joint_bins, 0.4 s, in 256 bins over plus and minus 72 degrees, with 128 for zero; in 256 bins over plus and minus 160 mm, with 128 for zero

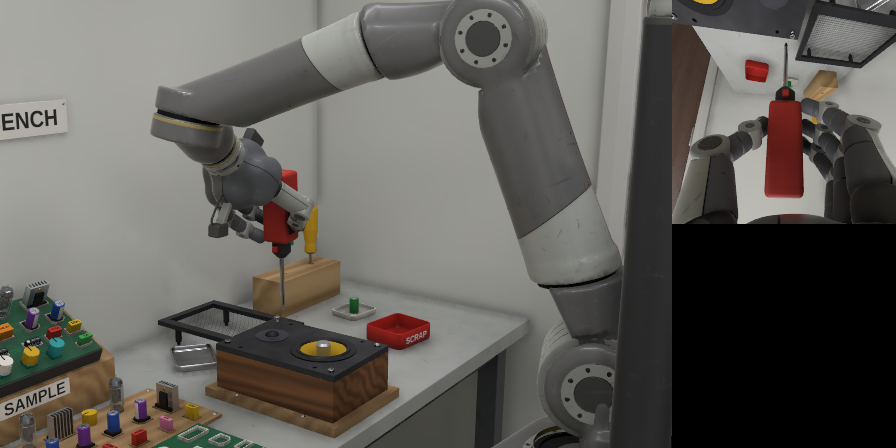R joints -26 14 -6 97 -80 97 -9, 591 -22 1050, 20 -75 -63, 97 24 2, 35, tips 0 -29 174, 30 29 178, 0 30 177, -30 29 178. Torso joints 573. Base. Camera -342 869 1341, 66 -72 -23, -74 -68 1

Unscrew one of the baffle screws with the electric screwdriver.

124 107 130 153 126 132 134 34 128 128 128 128 128 128 128 128 128 128 128 128 128 128 128 128
